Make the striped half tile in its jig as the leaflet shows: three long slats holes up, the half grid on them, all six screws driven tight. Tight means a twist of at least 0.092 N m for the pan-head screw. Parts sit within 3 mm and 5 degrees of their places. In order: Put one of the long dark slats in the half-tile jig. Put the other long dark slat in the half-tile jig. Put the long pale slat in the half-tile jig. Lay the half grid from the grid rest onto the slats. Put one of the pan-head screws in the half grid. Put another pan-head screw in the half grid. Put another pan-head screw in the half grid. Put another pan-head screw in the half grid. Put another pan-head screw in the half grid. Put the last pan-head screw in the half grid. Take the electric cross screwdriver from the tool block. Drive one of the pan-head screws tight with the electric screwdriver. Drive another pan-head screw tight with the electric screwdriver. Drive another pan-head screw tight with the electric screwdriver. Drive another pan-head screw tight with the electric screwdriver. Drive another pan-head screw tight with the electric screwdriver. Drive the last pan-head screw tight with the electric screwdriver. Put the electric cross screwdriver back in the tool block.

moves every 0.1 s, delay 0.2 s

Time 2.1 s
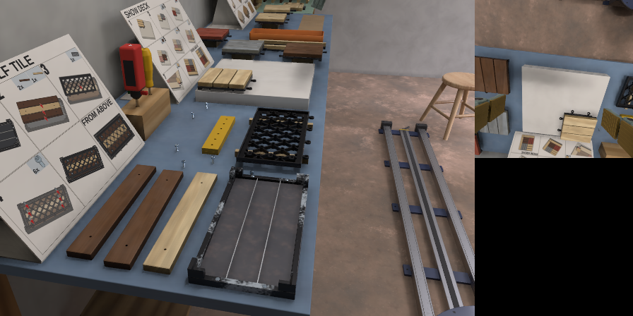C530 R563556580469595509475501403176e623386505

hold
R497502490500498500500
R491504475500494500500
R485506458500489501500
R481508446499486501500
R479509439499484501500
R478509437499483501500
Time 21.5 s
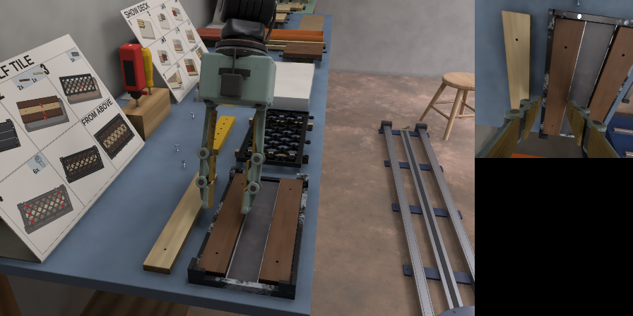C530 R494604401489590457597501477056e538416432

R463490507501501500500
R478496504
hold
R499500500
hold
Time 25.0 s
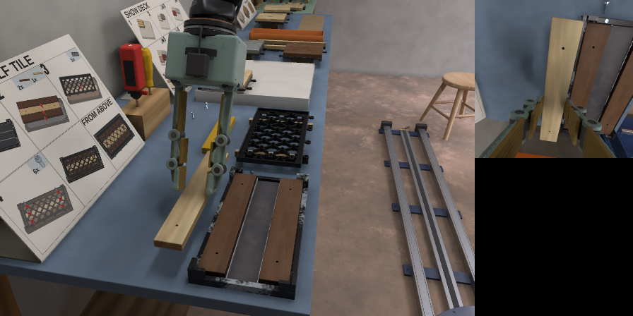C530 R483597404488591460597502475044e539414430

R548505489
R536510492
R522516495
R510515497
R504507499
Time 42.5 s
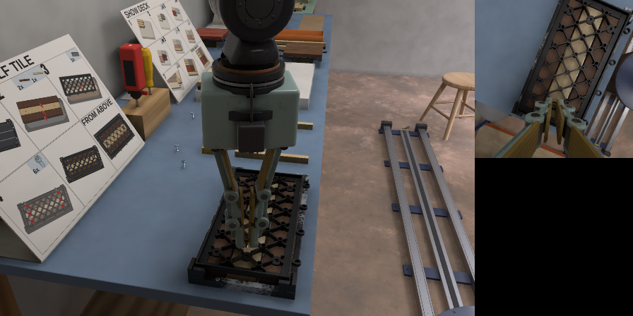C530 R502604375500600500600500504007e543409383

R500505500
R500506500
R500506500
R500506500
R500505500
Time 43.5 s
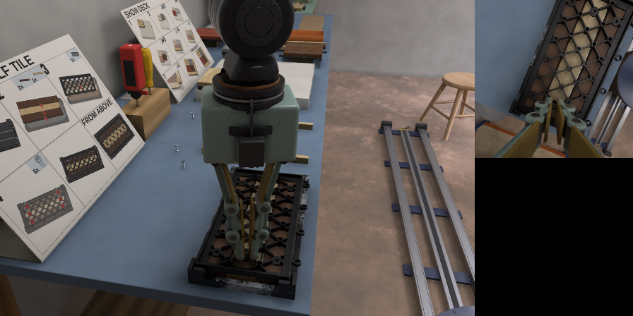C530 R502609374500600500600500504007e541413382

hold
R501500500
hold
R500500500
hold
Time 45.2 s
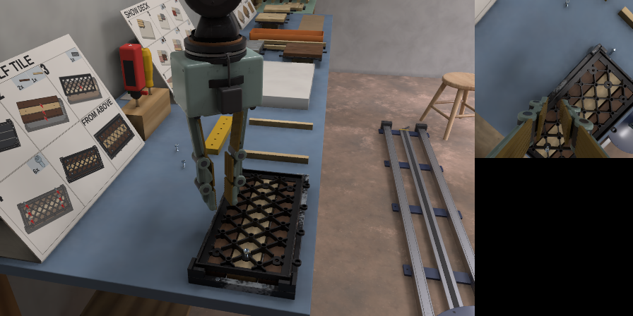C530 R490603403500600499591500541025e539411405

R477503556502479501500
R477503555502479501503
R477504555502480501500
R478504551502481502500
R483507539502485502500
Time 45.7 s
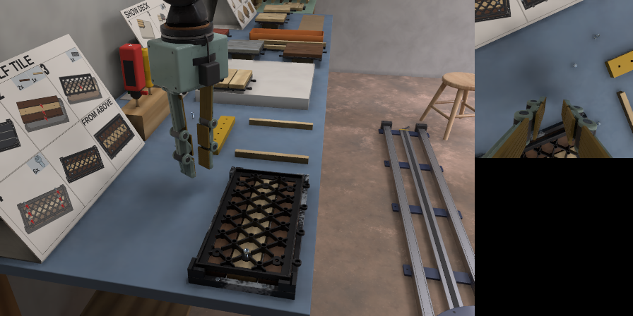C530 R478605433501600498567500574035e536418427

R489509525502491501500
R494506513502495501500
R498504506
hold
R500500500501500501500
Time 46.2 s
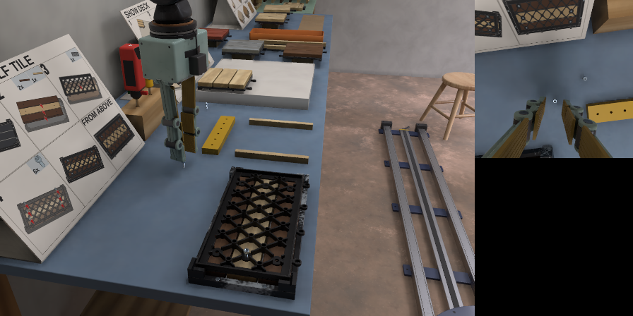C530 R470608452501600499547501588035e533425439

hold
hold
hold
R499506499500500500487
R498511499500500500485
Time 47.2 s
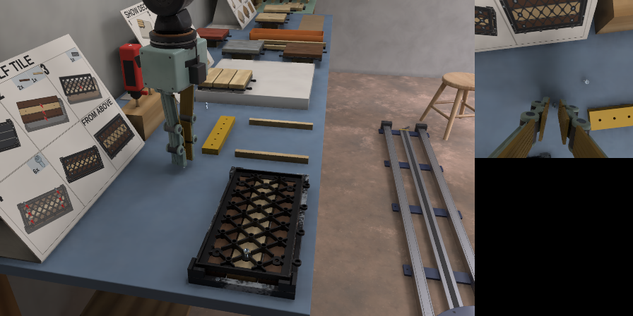C530 R470613452500600500547500588020e531429439

R500500500500500500480
hold
hold
hold
hold
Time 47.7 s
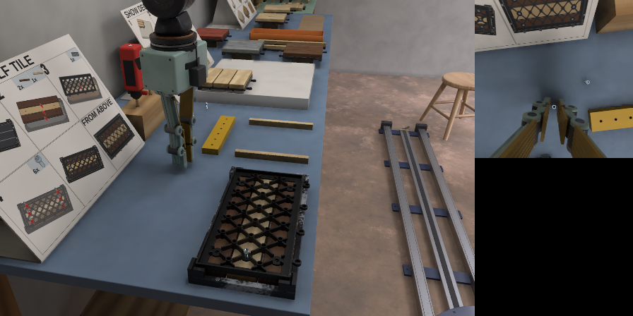C530 R470613452500600500547500588009e531429439

hold
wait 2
R501484499
R503468495
R510461483
R515469470
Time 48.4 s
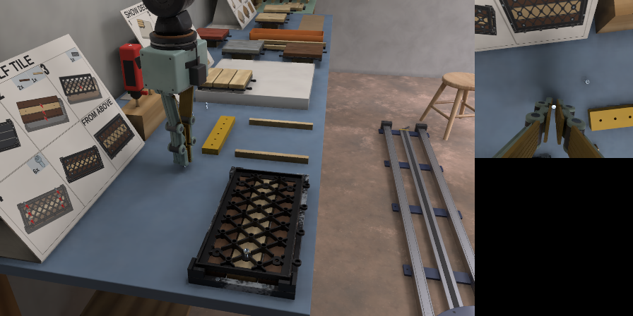C530 R470611452500600500547500588007e532427438

R521484459
R524496453
R525504450
R526503450
R525503451499500499500
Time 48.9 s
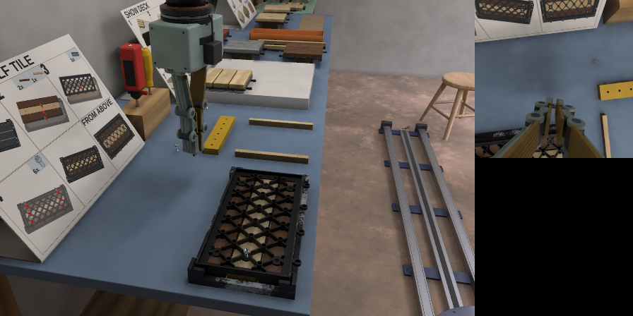C530 R478598435499600501547500588007e540412426

R525504452
R525503452
R525503451
R526503451
R526504451
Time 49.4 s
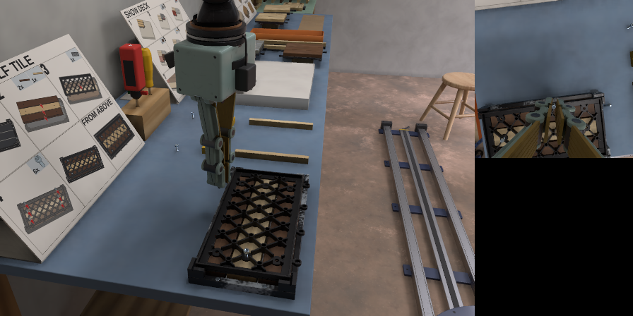C530 R492600408499600501547499588007e542408407

R525504452
R524504453
R520505462
R515507472
R509506484
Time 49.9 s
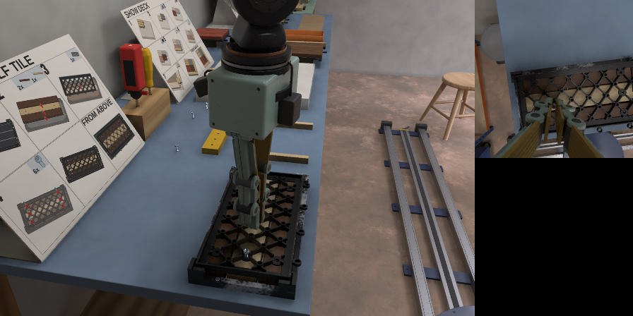C530 R505602381499600501547499588007e545406386

R504503493
R501501498
hold
hold
hold
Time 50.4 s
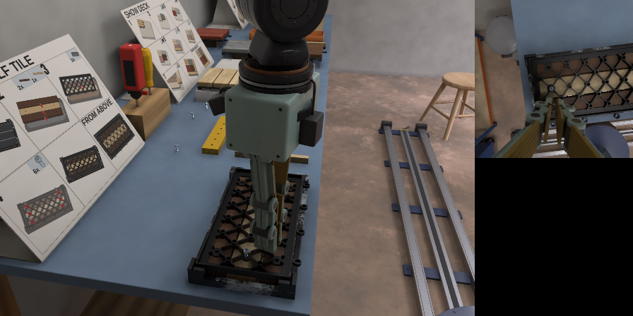C530 R510604372500600500547500588007e546407380

R506501498
R512502496
R510503496
R505504498
R501506499
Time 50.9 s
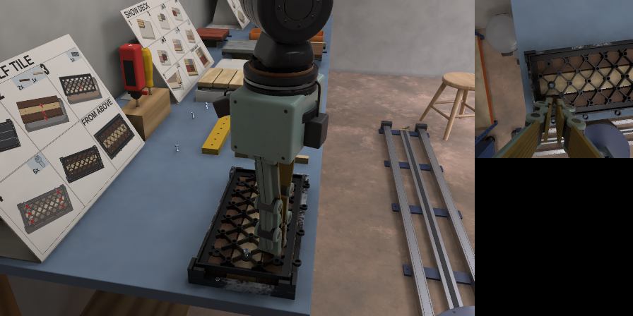C530 R512604371500600500547500588007e546407379

R500506500
R500506500
R500505500
R500505500
R500505500
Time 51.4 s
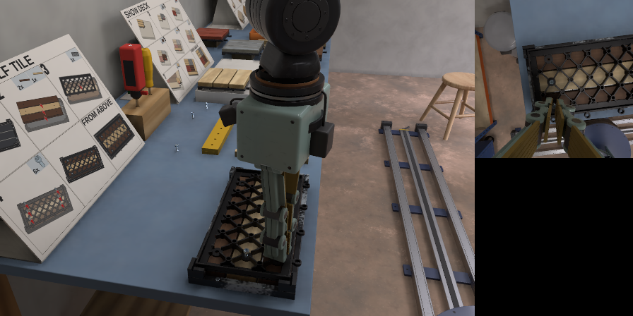C530 R513607371500600500547500588007e545409378

hold
hold
R500500500500500500510
hold
R500499500
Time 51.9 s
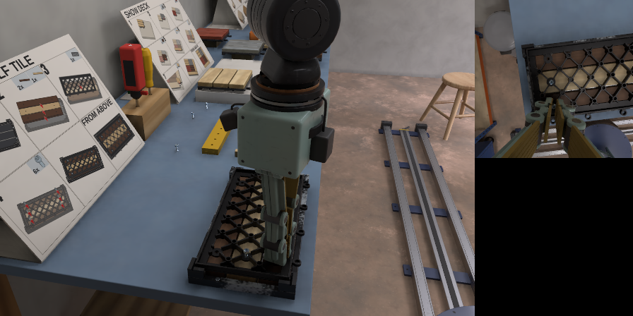C530 R514609371500600500547500588007e544410378

hold
hold
hold
hold
R497487505
R493476513500500500503
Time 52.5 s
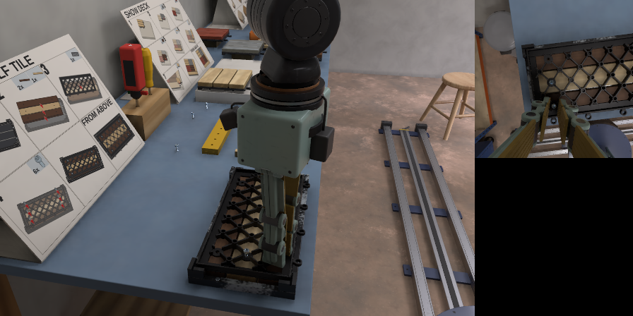C530 R514608371500600500547500588017e544410378

R484482532
R474497550500500500503
R470504560
R470503561
R469504560
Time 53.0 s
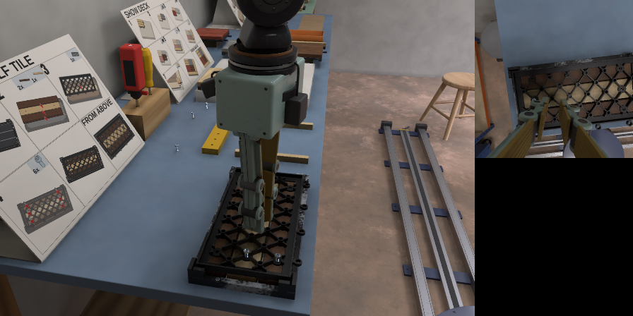C530 R505602387500600500547500588022e545406390

R469504560501500500505
R470502561
R469503561
R470505561
R470504561502501502505
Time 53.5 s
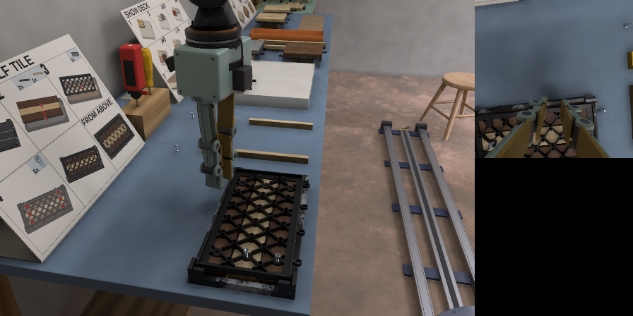C530 R489604420501600498547501588027e539412416

R469503561
R469503560
R469504560
R471505557502500501504
R477507545
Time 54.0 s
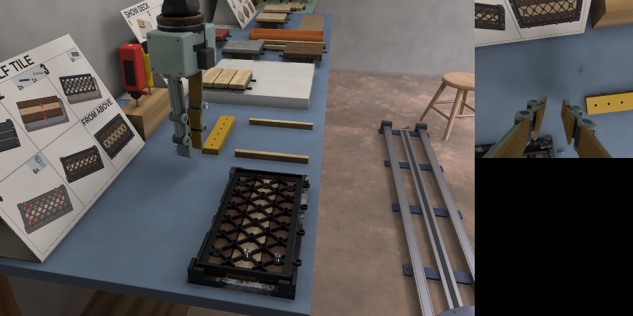C530 R473605453501600498547501588032e536421438

R485508530
R492507516
R496504507
R498501502502500502500
hold
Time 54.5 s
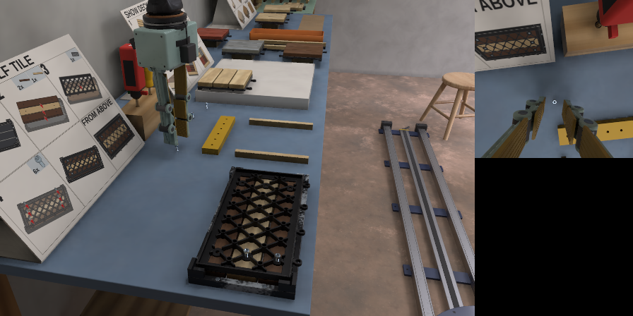C530 R464608472501600498547501588036e533431451

hold
R500505500501500501485
R500510500501500501484
R500512500501500500500
R500510500
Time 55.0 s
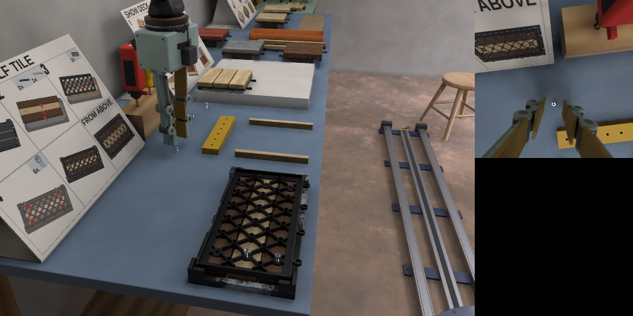C530 R464610472499600500547500588036e533431451

hold
R500502500
hold
R500500500500500500479
hold
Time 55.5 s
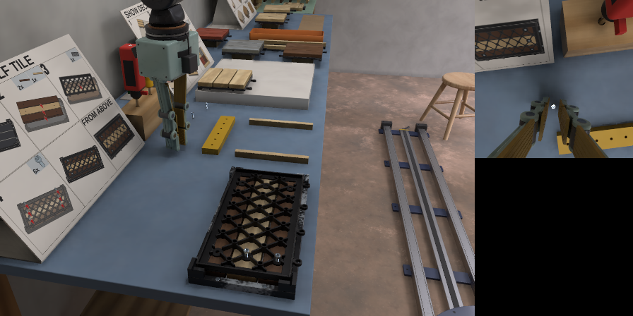C530 R464613472500600501547500588020e532434451

hold
hold
hold
hold
hold
hold
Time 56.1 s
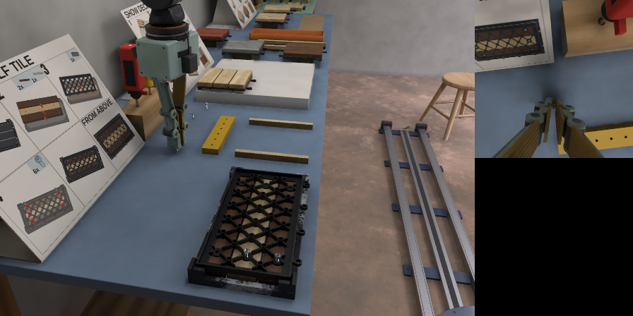C530 R464613472500600501547500588007e532434451

R500485498
R501470495
R506462483
R508468470
R511481458
R512494452
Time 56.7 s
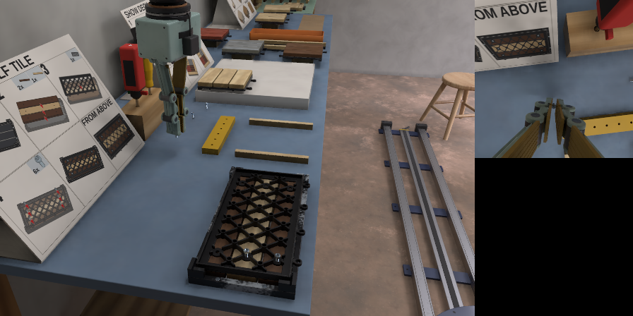C530 R465601467498600501547500588007e536425448

R513503449
R513504449
R513503449
R514504449
R514503449
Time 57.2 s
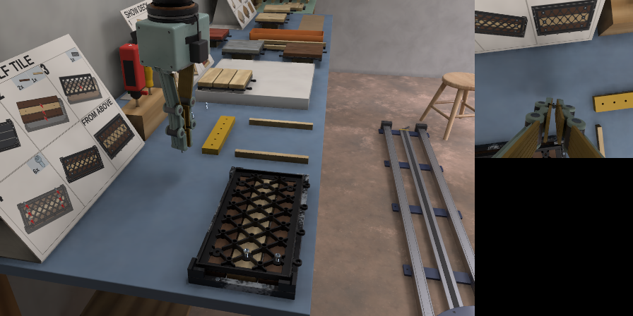C530 R472599440499600502547499588007e538416430

R513503449
R513503449
R513504449
R514503450
R513503450
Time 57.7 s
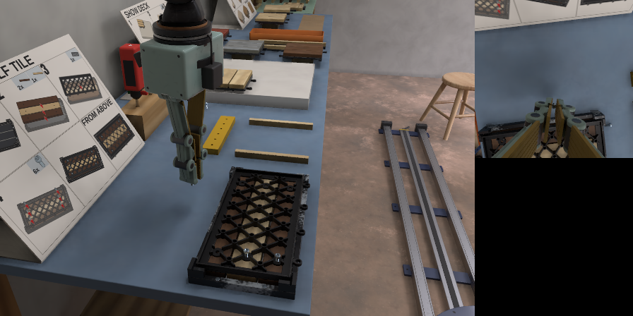C530 R479600412499600502547499588007e538413411

R513503450
R513504451
R510505460
R507507472
R504506484
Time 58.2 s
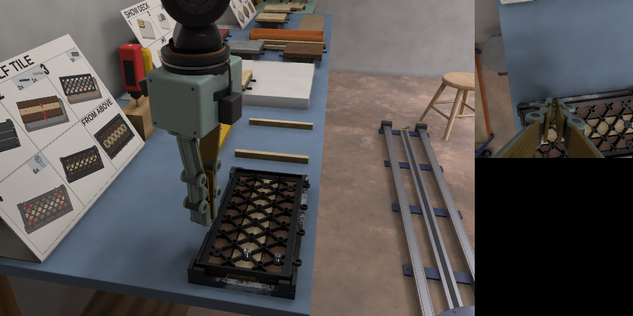C530 R485602384499600502547498588007e539413392

R503503493
hold
R500500500
hold
hold
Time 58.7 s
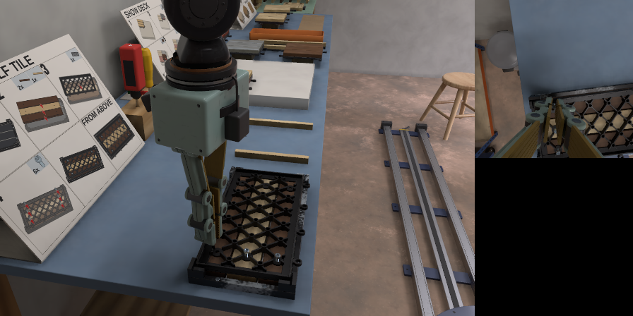C530 R487604378500600501547500588007e539414386

hold
R506500498
R511499496
R509501496
R504504498
R501506499
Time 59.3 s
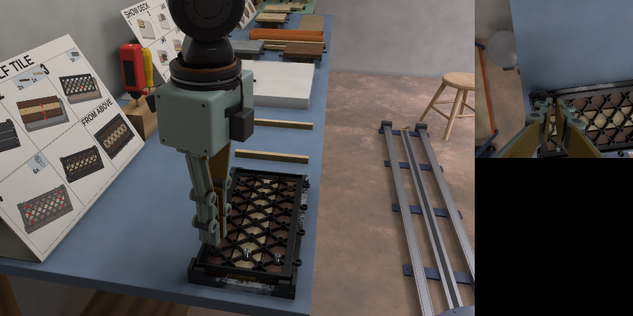C530 R489604377499600501547500588007e540413385

R500505500499500499500
R500505500
R500506500
R500506500
R500505500500500501500
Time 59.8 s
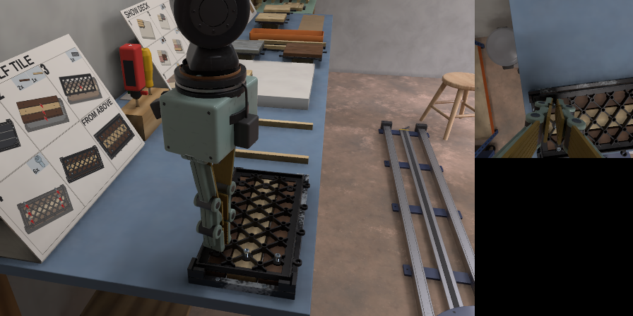C530 R490607377500600500547500588007e539415385

R500504500
hold
hold
R500501500
R501499500
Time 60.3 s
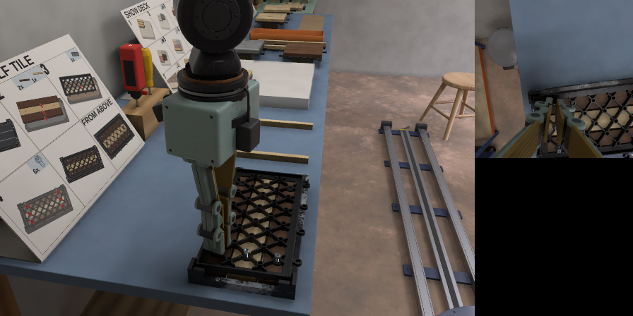C530 R490608376499600500547500588007e538415385

R501498500
hold
R500501500
R500504500
R500504500
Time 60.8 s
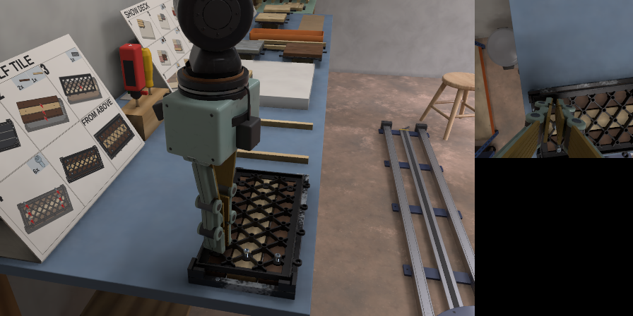C530 R491607377499600500547500588007e539415385

R500504500
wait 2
R500501500
R500499500
R500498499
R500499499
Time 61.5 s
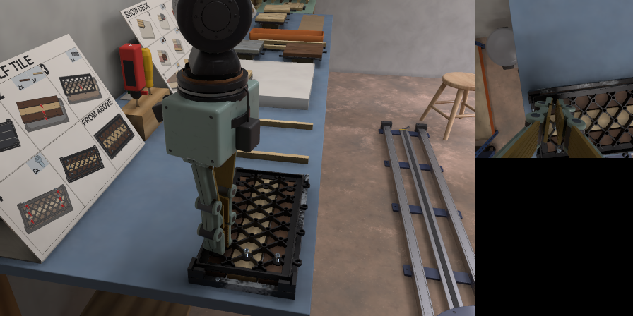C530 R490608376499600500547500588007e538415385

R500501500
R500503500
R500504500
R500504500
hold
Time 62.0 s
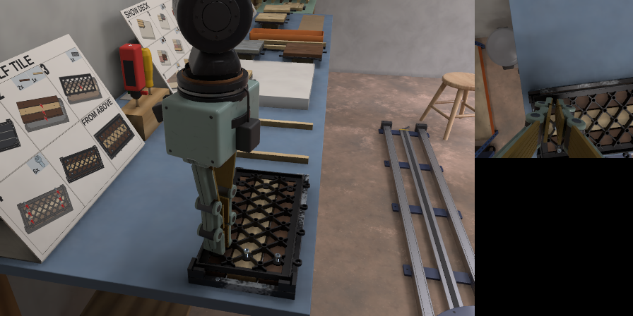C530 R490608376499600500547500588007e538415385

hold
R500501500
R500499500
R500498500
R500499500
R500501500
R499503500
R500504500
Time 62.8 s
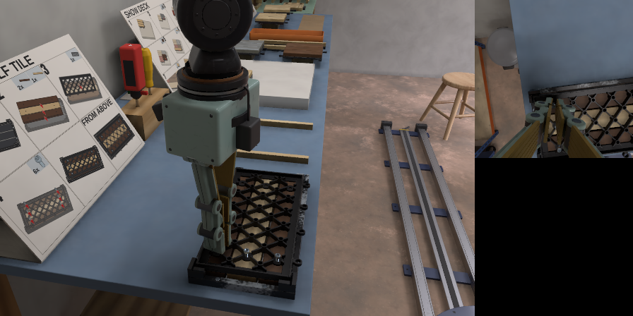C530 R490607376499600500547500588007e539415385

R500504500
R500504500
hold
hold
R500501500
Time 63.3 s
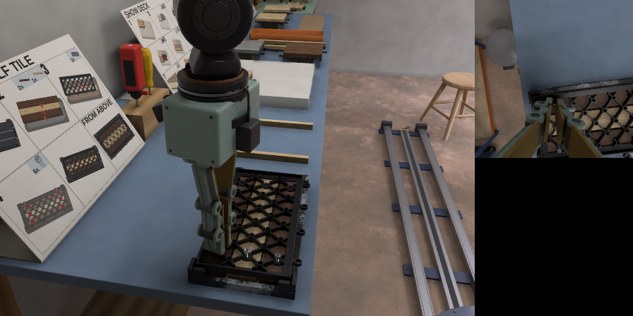C530 R490608376499600500547500588007e538415385

R500499500
R500498501
R500499501
R500501501
R500503500
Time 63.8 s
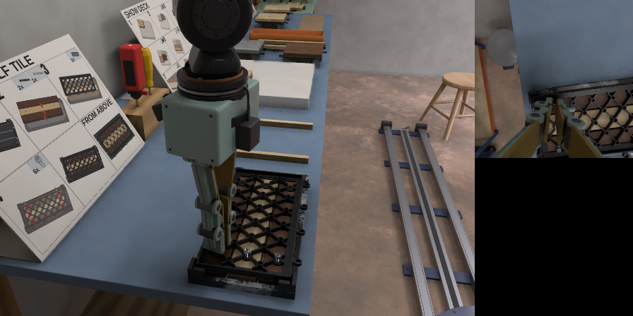C530 R490607377499600500547500588007e539415385

R500504500
R500504500
R500505500
hold
hold
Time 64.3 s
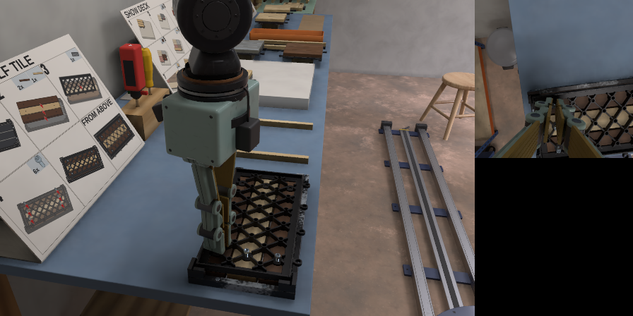C530 R490608377499600500547500588007e538415385

R500501500
R500499500
R500499499
hold
R500501499
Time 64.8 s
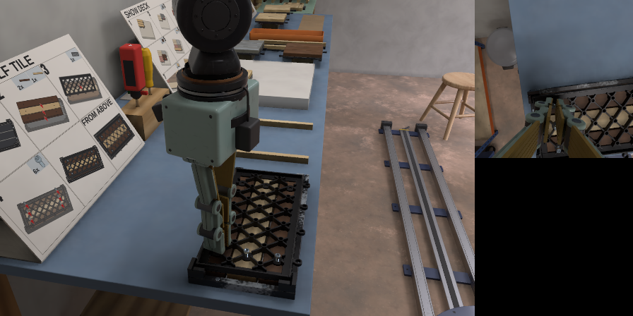C530 R490608377499600500547500588007e539415385

R500502500
R500503500
R500504500
hold
R500504500
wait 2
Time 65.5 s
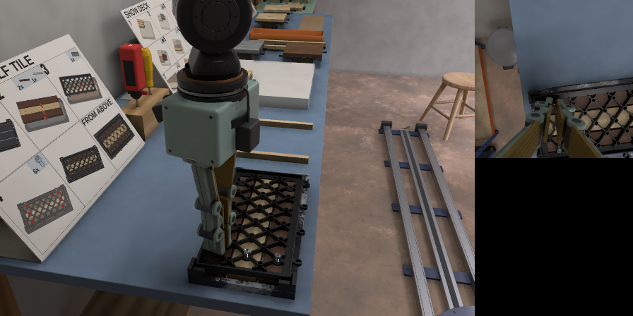C530 R490608376499600500547500588007e538415385

R500501500
R500499500
R500498500
R500499501
R500501501
R500503500
R500504500
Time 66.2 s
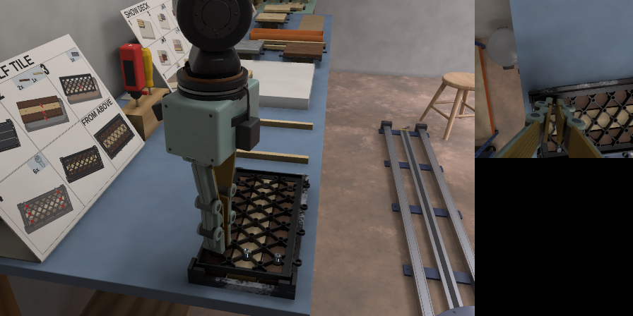C530 R490607376499600500547500588007e539415385

R500504500
hold
hold
R500501500
R500499500
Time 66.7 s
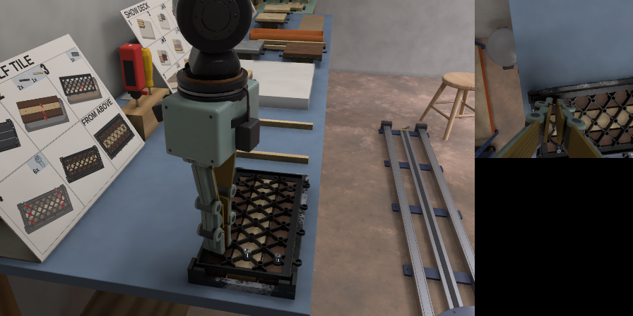C530 R490608377499600500547500588007e538415385

R501498500
R501499500
R500501499
R500503500
R500504500
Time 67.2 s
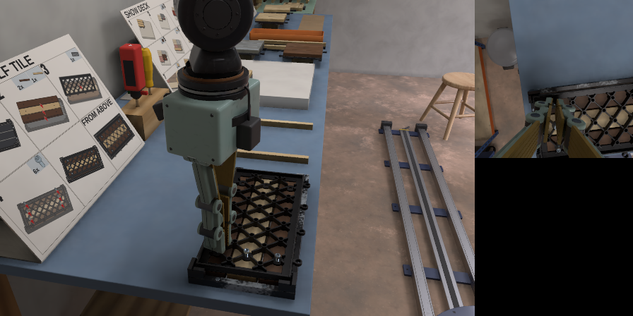C530 R491607377499600500547500588007e539415385

R500504500
hold
hold
R500501500
R500499500
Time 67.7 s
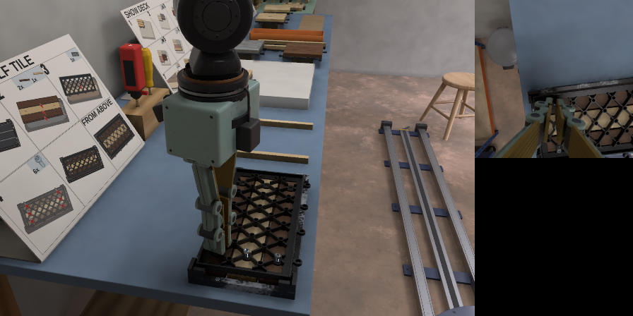C530 R491608376499600500547500588007e538415385

R500498500
R499499500
R499501500
R500503500
R500504500
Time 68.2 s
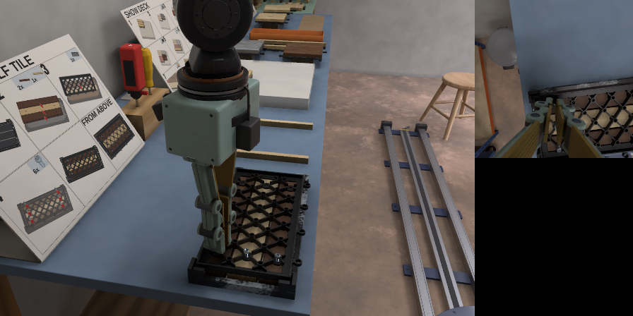C530 R490607376499600500547500588007e539415385

R500504500
hold
hold
R500501500
R500499500
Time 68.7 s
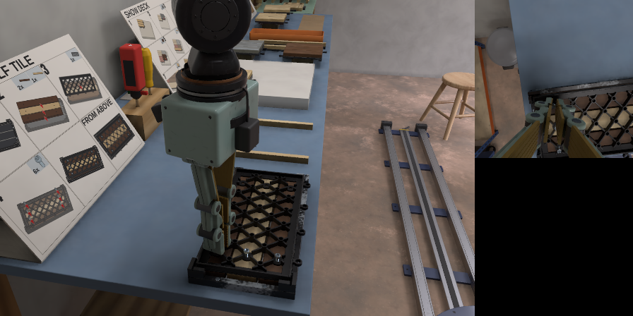C530 R490608376500600500547500588007e538416385

R501498500
R501499500
R501501500
R500503500
R500504500
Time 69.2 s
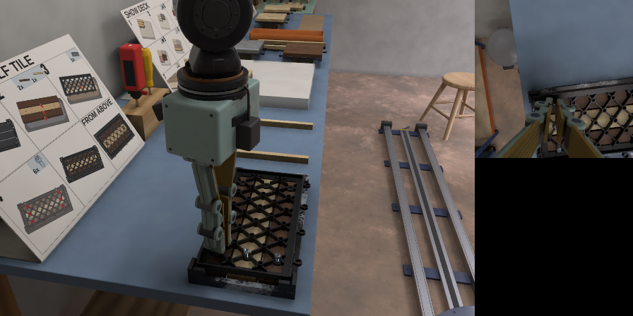C530 R491607376499600500547500588007e539415385

R500504500
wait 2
R500501500
R500499500
R500498500
R499499500
